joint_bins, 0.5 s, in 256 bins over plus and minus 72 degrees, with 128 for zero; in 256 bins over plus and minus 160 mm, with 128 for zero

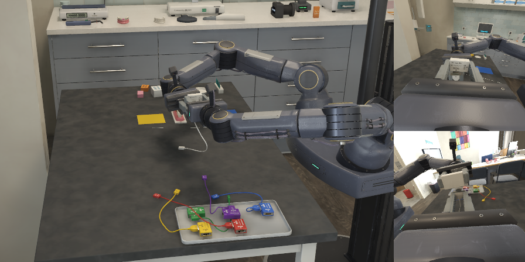R joints 40 68 64 76 15 60 -94, 569 -57 988, 0 100 0, 99 0 -11, 18. L joints 26 62 55 79 31 50 -106, 564 -44 1027, 0 -100 0, -100 0 0, 45. Torso joints 439. Camera 1091 1427 1616, -31 -86 -41, -94 34 1

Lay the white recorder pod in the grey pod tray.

128 127 128 128 128 128 129 0 128 128 128 128 128 128 128 80 128
